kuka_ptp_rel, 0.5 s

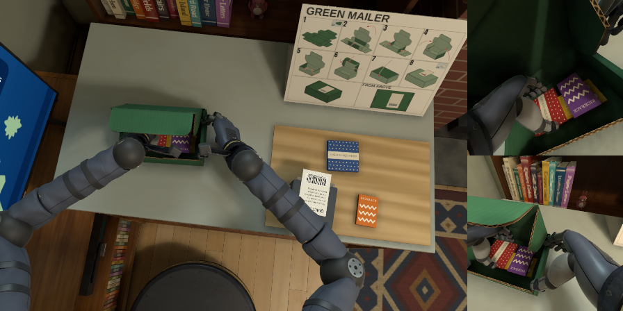R joints 56 28 -64 88 48 -50 67, 627 -11 245, -3 58 -81, 100 0 -4, 83, tips 15 -3 124, 21 96 125, 4 96 125, -13 96 121, -28 97 106. L joints 58 30 -68 88 31 -73 59, 635 127 201, 1 0 -100, -100 -5 -1, 73, tips 15 -4 125, 21 -91 126, 4 -92 126, -12 -92 121, -27 -86 110. Torso joints 652. Base. Camera 351 -127 1214, 24 3 -97, 11 -99 0

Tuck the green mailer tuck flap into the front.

R: GRIP(68.6)
L: PTP_REL {A1 0.40, A2 0.81, A3 0.14, A4 2.44, A5 -1.16, A6 -0.87, A7 1.14}
L: GRIP(47.7)
L: SET_thumb({thumb_x 0.1, thumb_y -8.2, thumb_z 0.3})
L: SET_index({index_x -0.1, index_y 9.2, index_z 0.3})
L: SET_middle({middle_x 0.1, middle_y 11.4, middle_z 0.0})
L: SET_ring({ring_x -0.3, ring_y 10.4, ring_z 0.1})
L: SET_little({little_x 0.0, little_y 0.0, little_z -0.1})
